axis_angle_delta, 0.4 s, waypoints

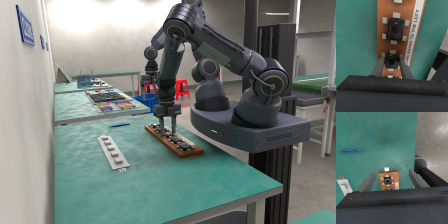R 269 -379 146, 0 0 -100, -100 -1 0, 90. L 296 -121 39, 0 0 -100, -100 -2 0, 41. Base. Camera 693 865 388, -36 -90 -24, -92 38 -4

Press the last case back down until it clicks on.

right position: 0.0 0.0 0.0
left position: 0.0 0.1 0.7
base: 0.0 0.0 0.0
